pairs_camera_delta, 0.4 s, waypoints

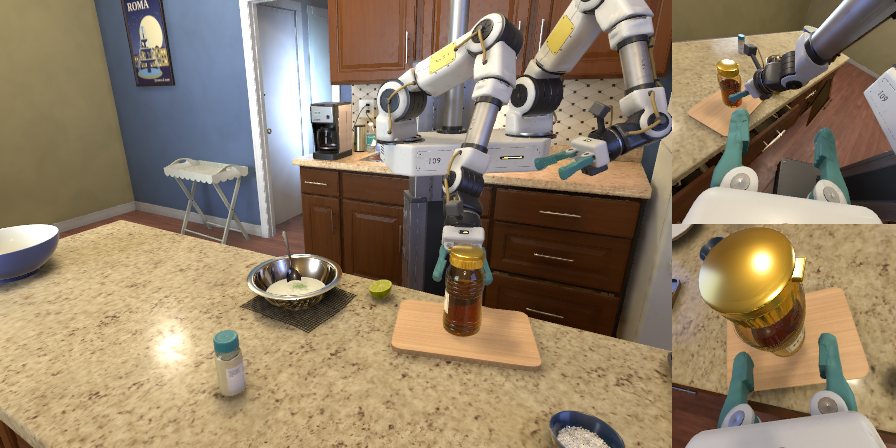R 230 95 752, -13 90 -41, -98 -5 21, 72. L 431 -112 819, -92 40 7, -8 -34 94, 72. Camera 442, -3 -94 -33

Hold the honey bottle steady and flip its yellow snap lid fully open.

R: position x=-20 y=-23 z=+13 rotation rx=-1.1 ry=-16.4 rz=-6.5 grip=-40 | L: position x=-39 y=+49 z=-15 rotation rx=-0.7 ry=-12.9 rz=-4.1
